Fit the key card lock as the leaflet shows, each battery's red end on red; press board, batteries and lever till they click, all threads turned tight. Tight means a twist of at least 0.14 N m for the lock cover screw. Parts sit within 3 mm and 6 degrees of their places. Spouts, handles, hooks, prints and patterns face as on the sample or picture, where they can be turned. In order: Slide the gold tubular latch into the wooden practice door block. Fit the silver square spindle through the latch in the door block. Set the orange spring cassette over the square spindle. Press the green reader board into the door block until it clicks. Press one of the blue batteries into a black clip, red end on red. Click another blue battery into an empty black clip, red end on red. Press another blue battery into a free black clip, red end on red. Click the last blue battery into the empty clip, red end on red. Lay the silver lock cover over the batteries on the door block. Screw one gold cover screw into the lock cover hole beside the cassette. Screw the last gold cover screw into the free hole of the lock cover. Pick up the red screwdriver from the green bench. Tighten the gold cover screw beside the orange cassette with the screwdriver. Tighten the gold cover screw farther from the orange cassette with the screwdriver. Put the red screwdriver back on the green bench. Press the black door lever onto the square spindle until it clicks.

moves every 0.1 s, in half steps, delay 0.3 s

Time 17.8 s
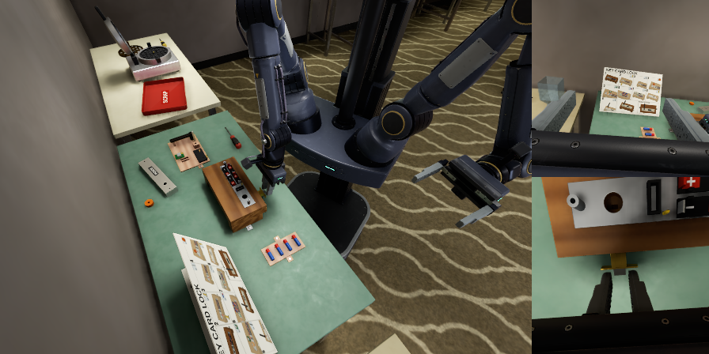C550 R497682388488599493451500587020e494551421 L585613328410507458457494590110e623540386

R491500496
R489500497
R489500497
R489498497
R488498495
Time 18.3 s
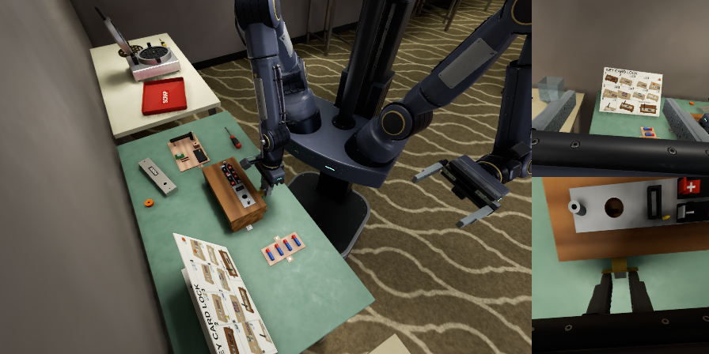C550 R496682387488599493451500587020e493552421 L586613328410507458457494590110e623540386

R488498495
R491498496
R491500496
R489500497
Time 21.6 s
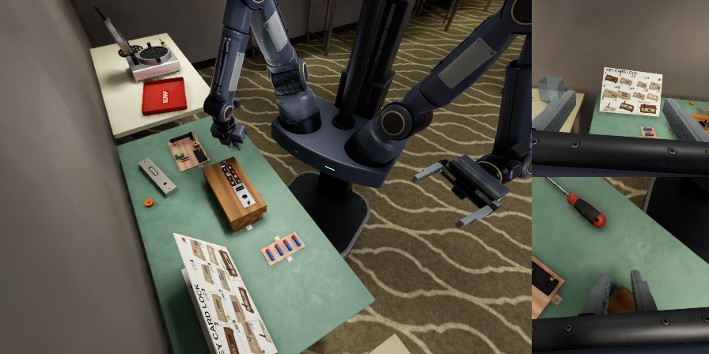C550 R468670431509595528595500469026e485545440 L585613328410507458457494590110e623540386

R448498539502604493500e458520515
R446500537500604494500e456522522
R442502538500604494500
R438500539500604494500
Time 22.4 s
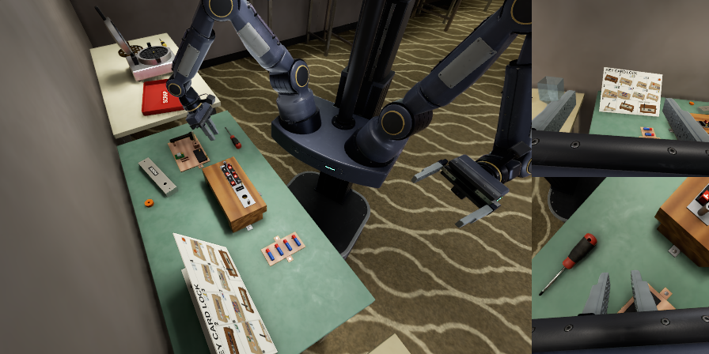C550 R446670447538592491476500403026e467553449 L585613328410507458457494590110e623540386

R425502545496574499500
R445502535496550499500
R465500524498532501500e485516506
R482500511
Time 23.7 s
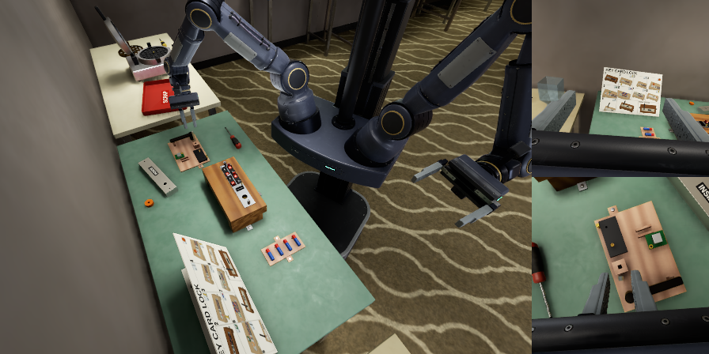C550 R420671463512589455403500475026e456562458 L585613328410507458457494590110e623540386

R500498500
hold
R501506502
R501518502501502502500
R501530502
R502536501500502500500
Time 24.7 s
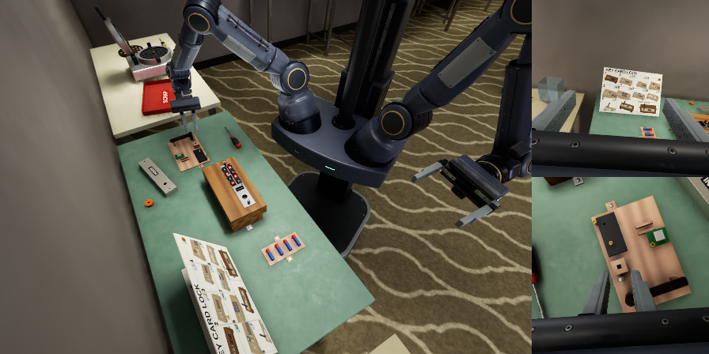C550 R420676462511589456403500476026e453565458 L585613328410507458457494590110e623540386

hold
R502498501
hold
R503496503
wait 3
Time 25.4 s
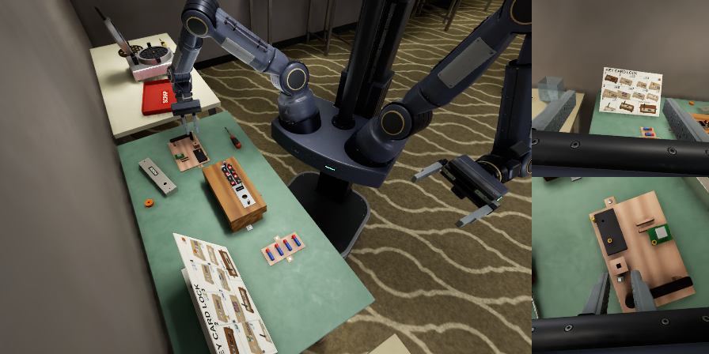C550 R420679463511589456403500476026e452566458 L585613328410507458457494590110e623540386

R500498500500500500474 L502500501500500500460
L502500501500500500460
L502498501500500500460
L501498502500500500460
L501498502500500500460
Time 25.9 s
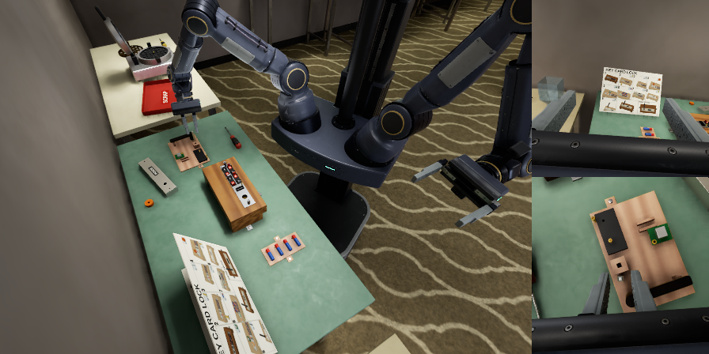C550 R420679463511589456403500476026e452566458 L585613328410507458457494590110e623540386

L502500499500500500460
L502500499500500500461
hold
hold
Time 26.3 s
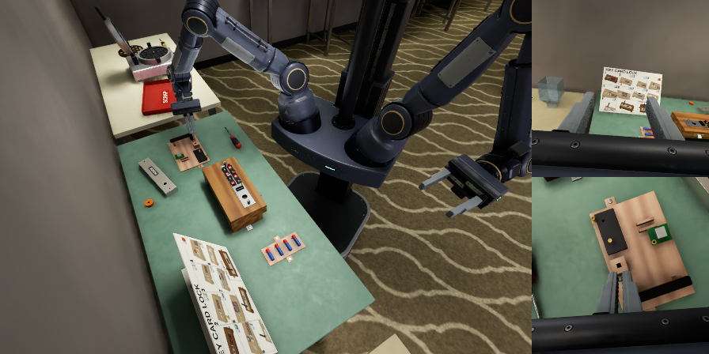C550 R420679463511589456403500476005e452566458 L585613328410507458457494590057e622540386

hold
R502496501 L501500502
R502484501 L491510504502504499500
R502464499 L477522508504510499500
R510438489500498500500 L454542514509520494500
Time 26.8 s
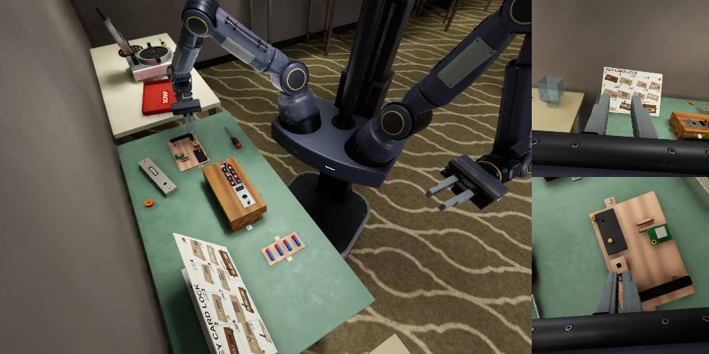C550 R420679463511589456403500476005e452566458 L585613328410507458457494590025e622540386

R518418475500496500500 L437560519513528488500
R532416456500496500500 L426572524518538483500
R546428438500494500500 L424576526519546476500
R554442424498492501500 L423580529515552469500
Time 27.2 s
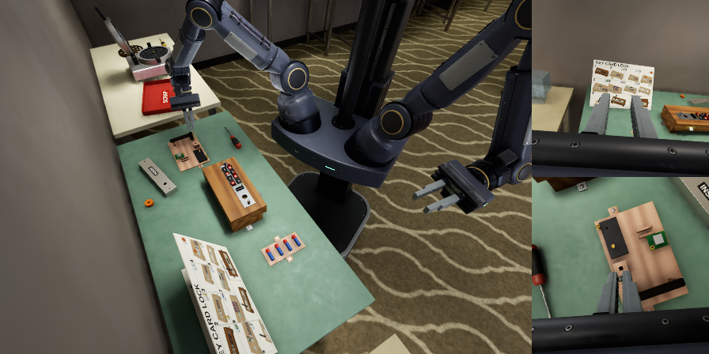C550 R421670461511589456403500475005e456561459 L578620330406512467466491594025e624541382

R559454418498492501500e570454506 L423580531509556464500
R561466418499492498500e564462508 L426580532502560462500
R562474413499492498500 L429582529498562459500
R562480413500492500500 L433580528487564460500
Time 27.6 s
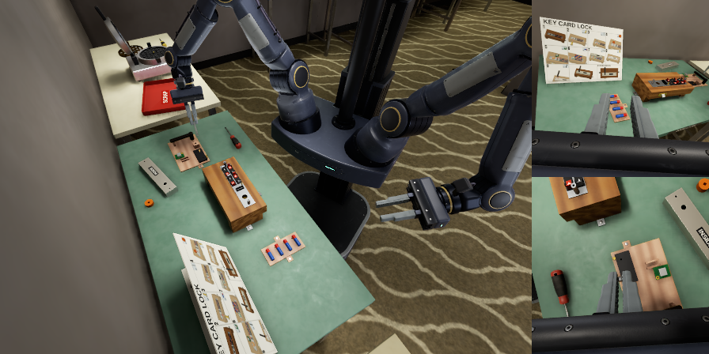C550 R430656448513589456404499471005e472547460 L562636336405531502497483599025e627547370

R564482413500492500500 L432580526480564462500
R565486410500490500500 L430580525473566468500
R563492411498490499500 L433578520470564473500
R565496408498490501500 L430580518465562478500
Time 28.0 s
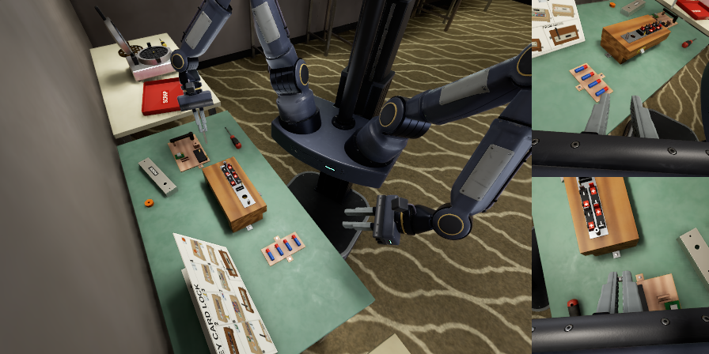C550 R443651430516589457406500466005e484541462 L547653342427557539536483592025e619554355

R563500411500492500500 L434576515465556486500
R566502412500492500500 L434572515469550492500
R565506410499492498500 L437566512474542496500
R562512413498492501500e515504438 L453548508483526498500
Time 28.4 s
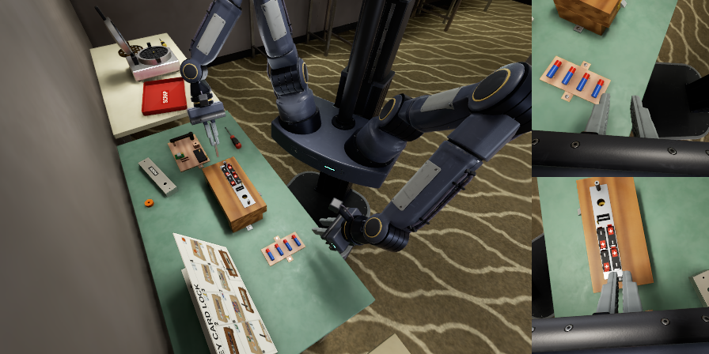C550 R456650411518589458409500459005e490539462 L532670345460577550571491570025e599562343

R562516413498494501500 L470530506490514501500
R561524418498494501500 L486514504494506502500
R554530424
R536534449500498500500
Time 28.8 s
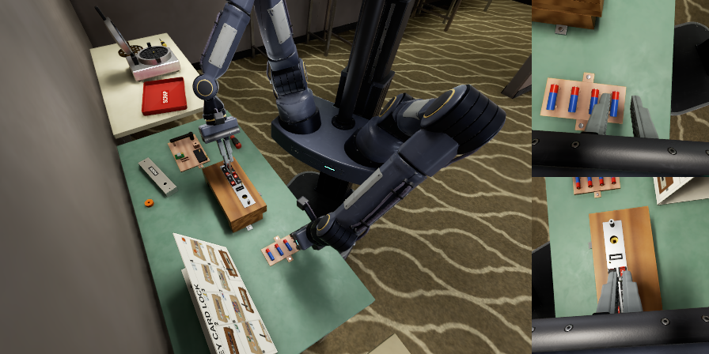C550 R469652392521589460411500454005e493539452 L520682347475586545586499550025e580569339

R520532474500498500500
R506518492
hold
hold
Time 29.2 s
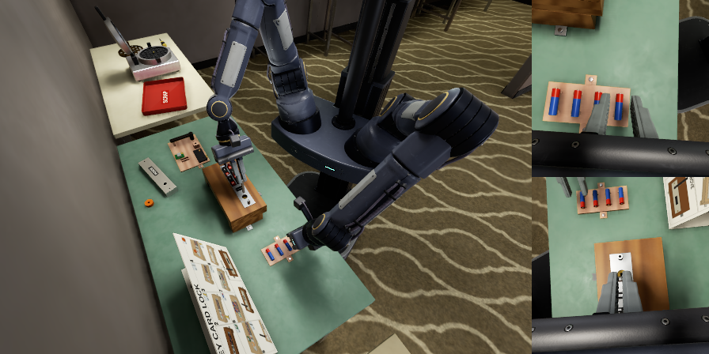C550 R478658379522589460412500452005e494542438 L519684348475586544587500549025e578570339

hold
hold
hold
R499498502 L501496502
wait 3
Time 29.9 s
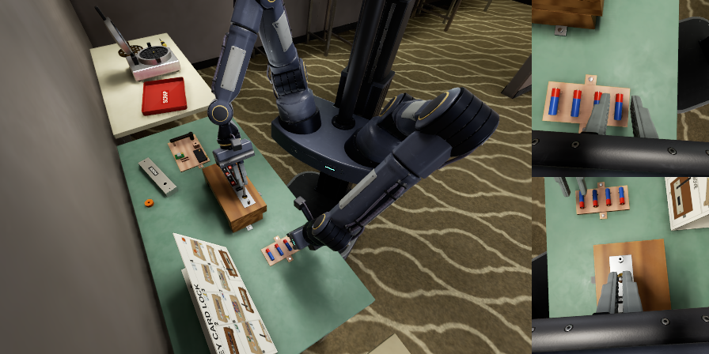C550 R479660378522589460412500452005e493543436 L519683348475586544587500549025e578570339

R500500500
R500502500
R501506502
R501508502
R501510502
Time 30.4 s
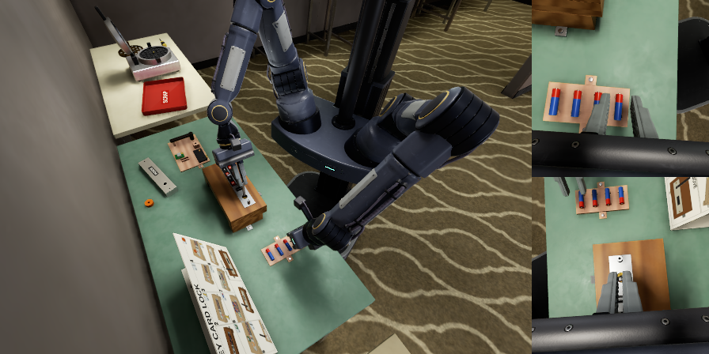C550 R478660378522589460412500452005e493543436 L519683348475586544587500549025e578570339

R501510502
R502512501
R502510501
R501510502
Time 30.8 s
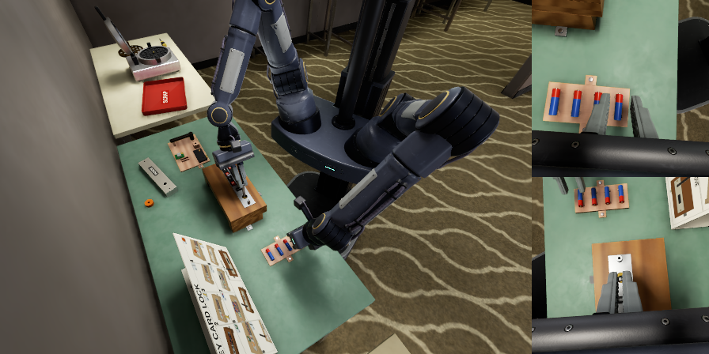C550 R478662378522589460413500452005e492544435 L519683348475586544587500549025e578570339

R501510502
R501512502
R501512502
R501510502
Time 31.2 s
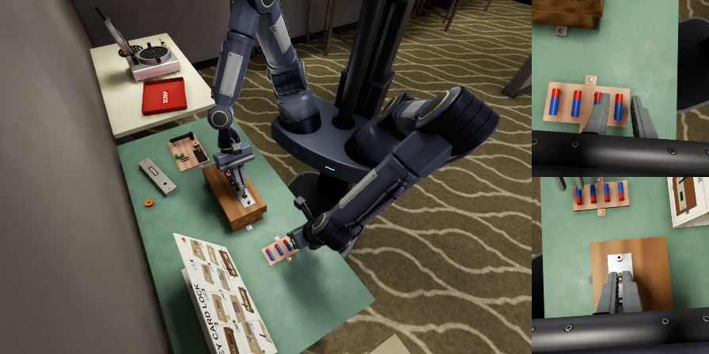C550 R478664378522589460412500452005e491545434 L519683348475586544587500549025e578570339

R501510502
R501510502
R501510502
R501510502
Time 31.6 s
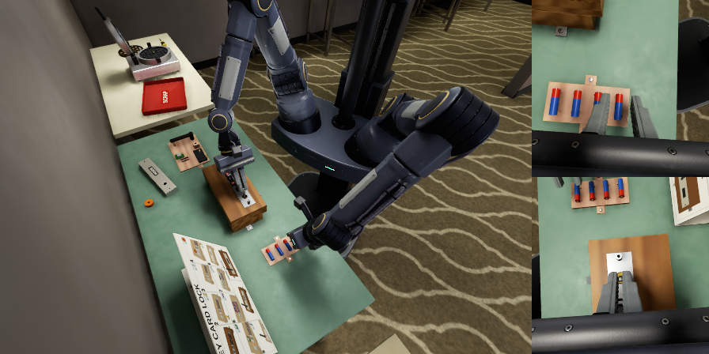C550 R478667378522589460412500452005e489547432 L519683348475586544587500549025e578570339

R501512502
R501510502
hold
R501498502500500500500
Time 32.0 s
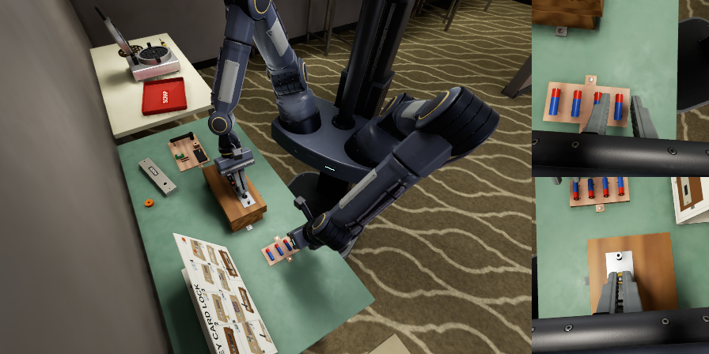C550 R478669378522589460412500452005e487548431 L519683348475586544587500549025e578570339

hold
hold
hold
hold
hold
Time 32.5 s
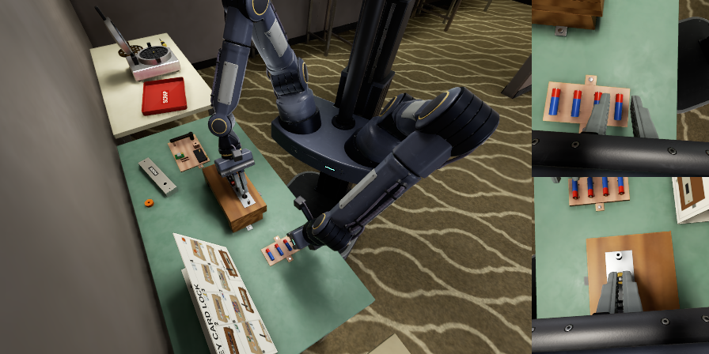C550 R478670378522589460413500452005e486548431 L519683348475586544587500549025e578570339

R501498502500500500540
R501498502500500500540
R501500502500500500540
R501500502500500500540
R501500502500500500536
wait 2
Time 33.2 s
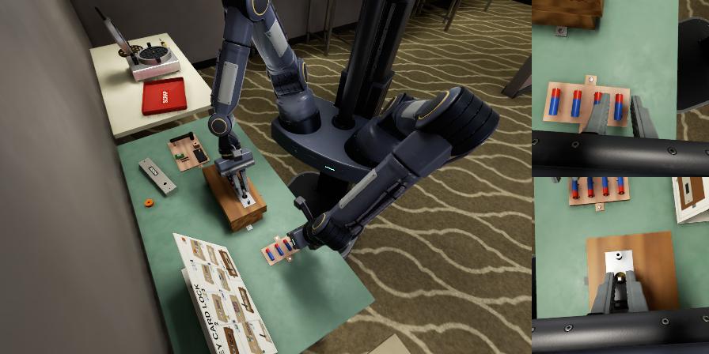C550 R478670378522589460413500452013e486548431 L519683348475586544587500549025e578570339

hold
R502492501
R502478501
R494466502500502500500
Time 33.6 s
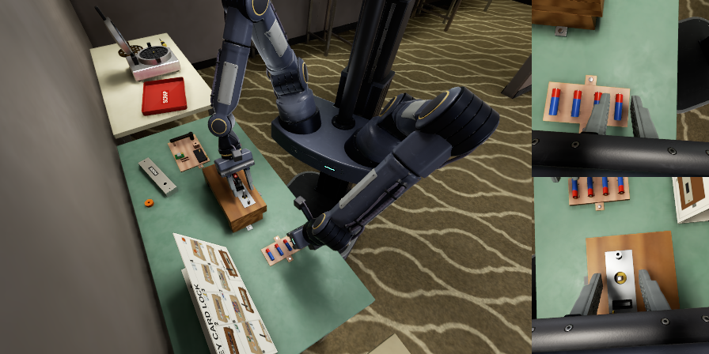C550 R478670378523589460413500452045e486548431 L519683348475586544587500549025e578570339

R480458501500506500500
R455462503498514501500
R427478505498522501500
R405496507498528499500
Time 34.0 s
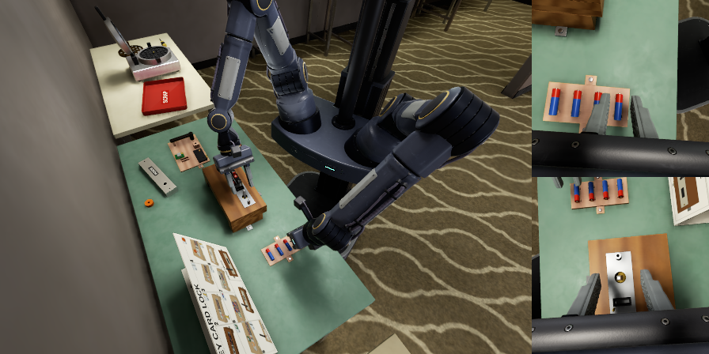C550 R478666378522589460412500452049e489546433 L519683348475586544587500549025e578570339

R396510505498532499500
R396516507498534501500
R403520507498536501500
R406522506496538501500
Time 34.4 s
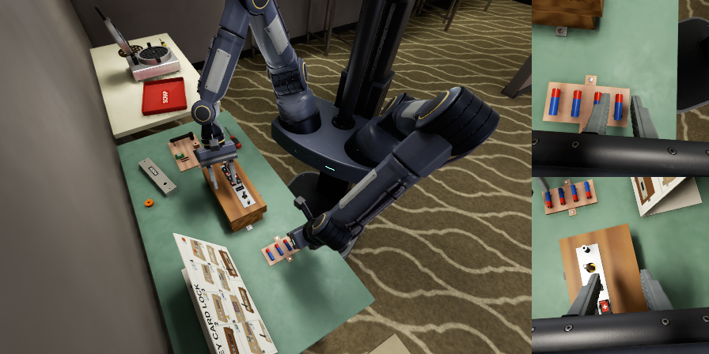C550 R462662379516588456405500467049e487546435 L519683348475586544587500549025e578570339

R406524506496538501500
R411524507496536501500
R411526507498538501500
R413526506498536501500e471536475
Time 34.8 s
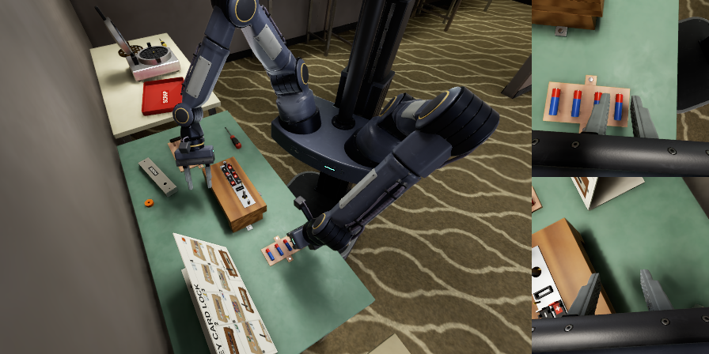C550 R441667380504587451400500493049e480551432 L519683348475586544587500549025e578570339

R411528507496536501500e468540473
R409530507497536503500e467544476
R403534509499536502500
R399536508499536502500
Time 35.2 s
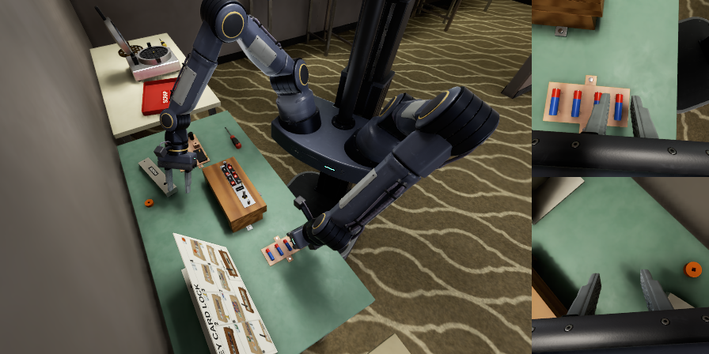C550 R423672381491587451402501519049e472558428 L519683348475586544587500549025e578570339

R405534509496530501500
R415530508496524501500
R440522508499514502500
R466512503501508502500
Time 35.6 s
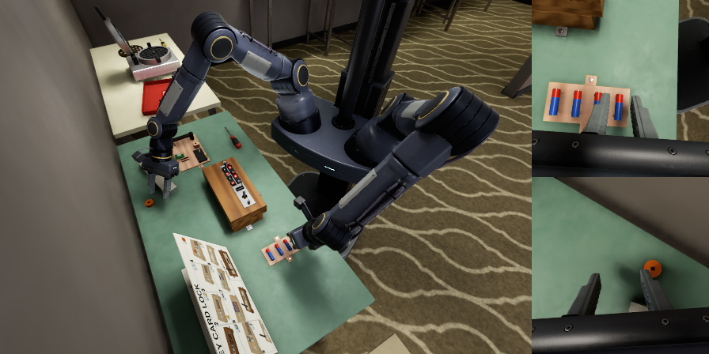C550 R402680382478586453410500543049e465568423 L519683348475586544587500549025e578570339

R486504502
hold
hold
hold
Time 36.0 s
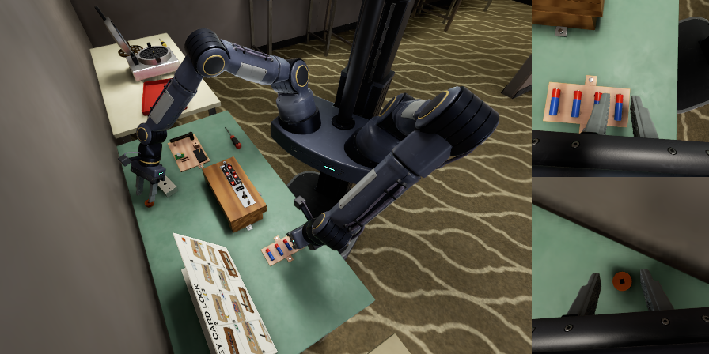C550 R391684383474585455414500551049e460577421 L519683348475586544587500549025e578570339

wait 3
R504498501
hold
R502498499
hold
hold
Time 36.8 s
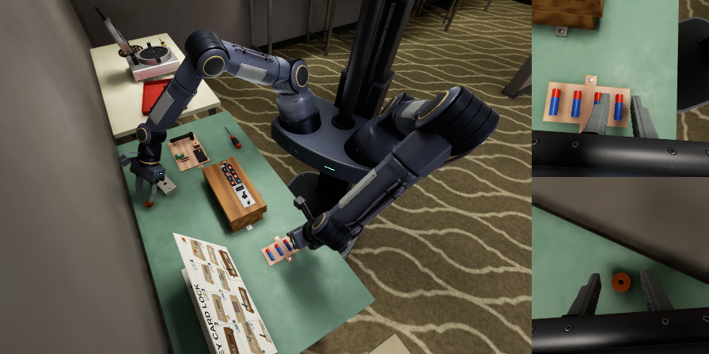C550 R391684383473585455414500551049e460577421 L519683348475586544587500549025e578570339

R502510501
R502524501
R501536502
R500538500
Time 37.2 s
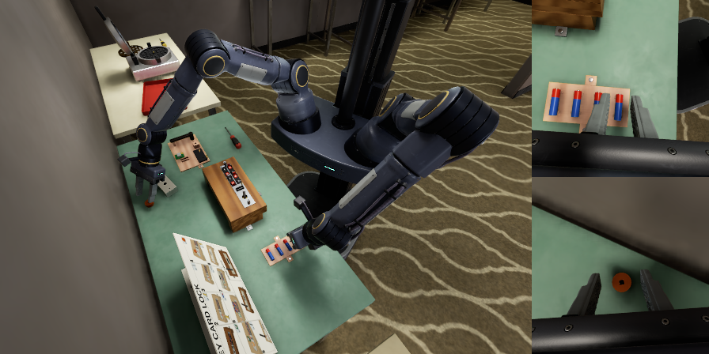C550 R391684383473585455414500551049e460577421 L519683348475586544587500549025e578570339

R500526500
hold
R502500501
hold
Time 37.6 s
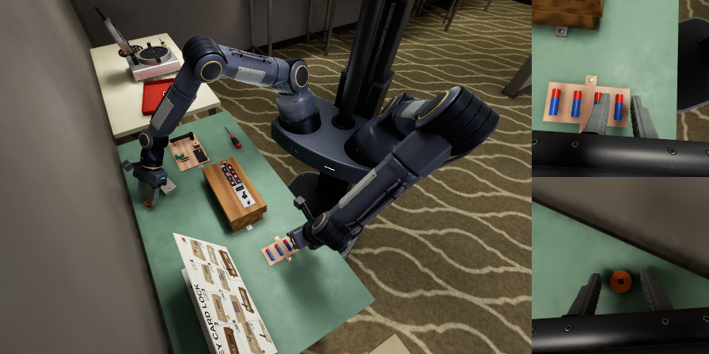C550 R391691383473585455414500551049e457581421 L519683348475586544587500549025e578570339

R501498502500500500460
R501498502500500500460
R502498501500500500460
R502498501
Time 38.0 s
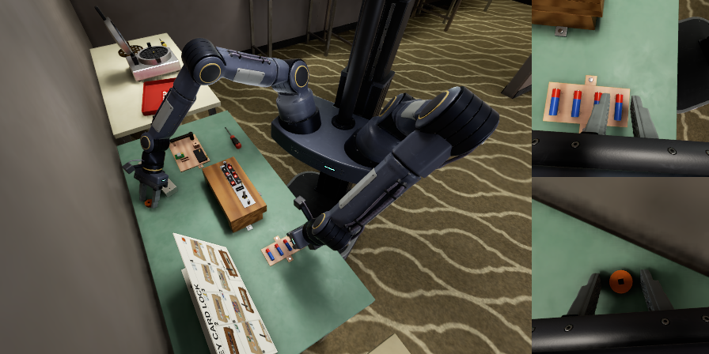C550 R391693383473585455414500551049e456582421 L519683348475586544587500549025e578570339

R502496499500500500460
hold
hold
R502488501
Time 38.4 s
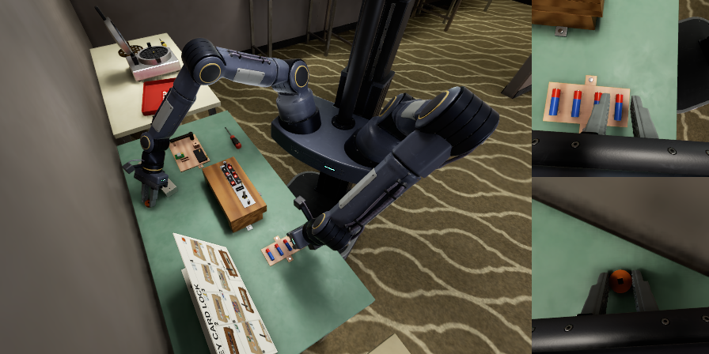C550 R391692383473585455414500551028e456582421 L519683348475586544587500549025e578570339

R502472501498498501500
R513444501498492501500
R525422500500486500500e534448503
R545412497500480500500
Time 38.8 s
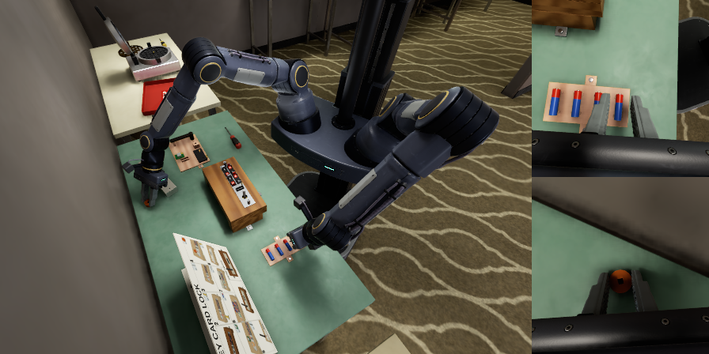C550 R391691383473585455414500551027e457582421 L519683348475586544587500549025e578570339

R562416494500476500500
R578426496500472500500
R592436494502470499500
R599448492502468499500
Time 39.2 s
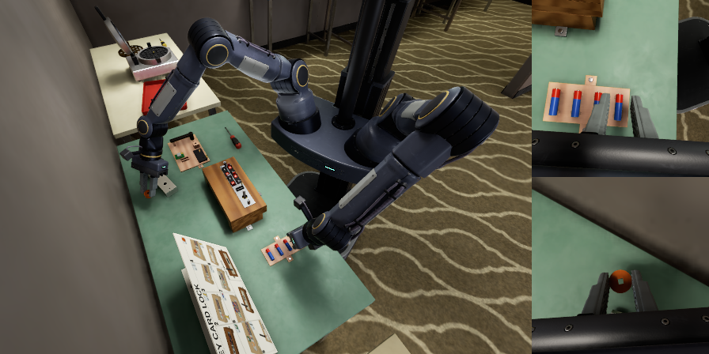C550 R396678383477585452410500543027e462571423 L519683348475586544587500549025e578570339

R605456491500466500500
R606466493500466500500
R610472494500466500500
R612478493499464498500
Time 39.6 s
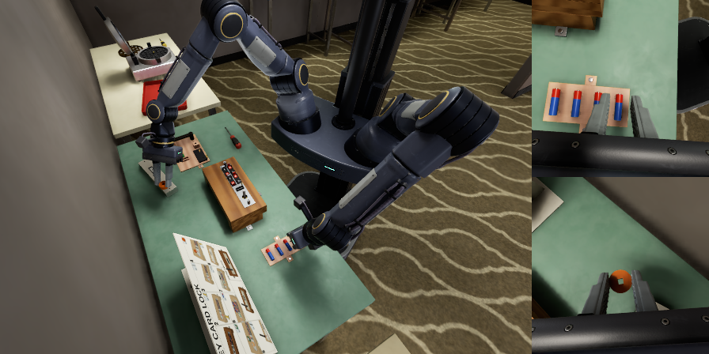C550 R416663381489585449402500521027e472558429 L519683348475586544587500549025e578570339

R610484494499466498500e534474518
R610490494500468500500
R612492493500468500500
R610498494500470500500
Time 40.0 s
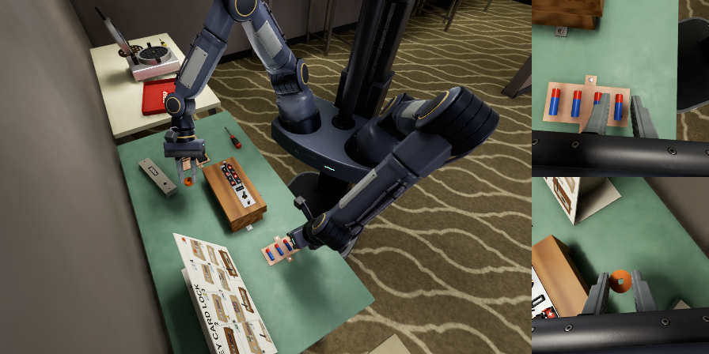C550 R438658380502585447400500497027e480549436 L519683348475586544587500549025e578570339

R610506494500472500500
R606516495502476499500
R600522496502480499500
R570528498499486498500
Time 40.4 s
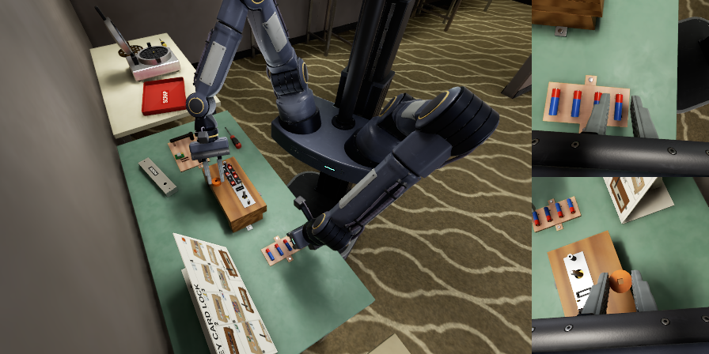C550 R458657378511585449403499477027e486544440 L519683348475586544587500549025e578570339

R537528500499492498500
R513520501
R504508501500498500500
hold
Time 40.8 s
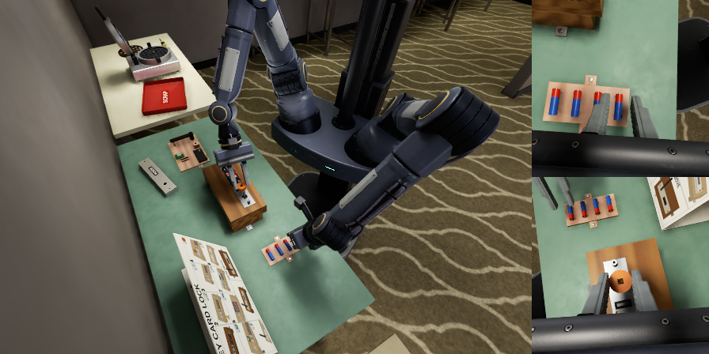C550 R478663377519585451407500463027e488544439 L519683348475586544587500549025e578570339

hold
hold
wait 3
R501500502
R499502502
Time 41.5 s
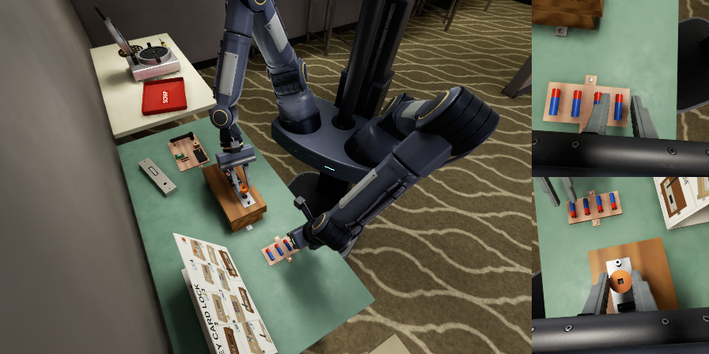C550 R479664377520585452408500462027e486545437 L519683348475586544587500549025e578570339

R501506502
R501508502
R501510502
R501512502
R502512501
R501510502
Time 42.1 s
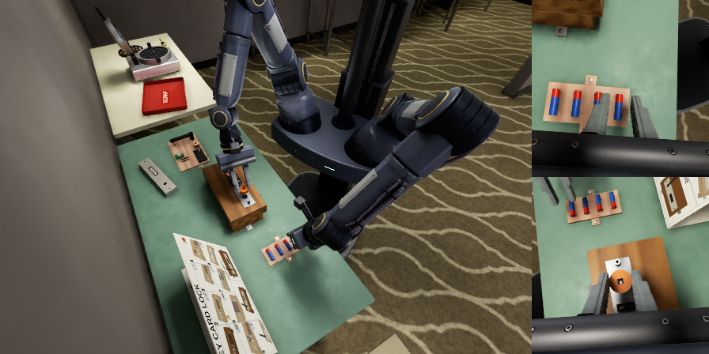C550 R479666377520585452408500462027e485546437 L519683348475586544587500549025e578570339

R501510502
R501510502
R501510502
R501510502
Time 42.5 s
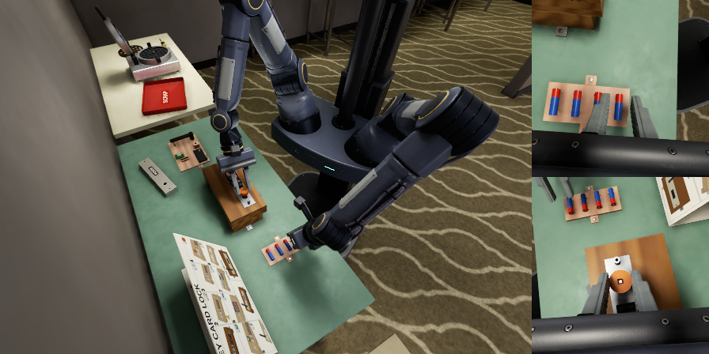C550 R479668377520585452408500462027e483548435 L519683348475586544587500549025e578570339

R502510499
R502510499
R501512502
R501512502
